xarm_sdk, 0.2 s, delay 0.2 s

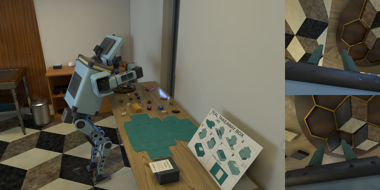R 466 78 57, 0 1 -100, 23 97 1, 48. L 413 296 87, 0 0 -100, -29 -96 0, 52. Base. Camera -517 -1827 880, 47 79 -40, 86 -51 0
right.set_servo_cartesian([465.7, 77.7, 57.1, 179.6, -0.2, 166.8])
right.set_gripper_position(370)
left.set_servo_cartesian([413.2, 296.3, 86.7, -179.8, 0.3, -16.9])
left.set_gripper_position(399)
base.move(0.0, 0.0, 0.0)

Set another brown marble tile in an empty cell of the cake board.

right.set_servo_cartesian([490.8, 5.9, 74.8, 180.1, -0.4, 160.2])
right.set_gripper_position(399)
left.set_servo_cartesian([402.9, 202.4, 85.1, -179.7, 0.3, -26.8])
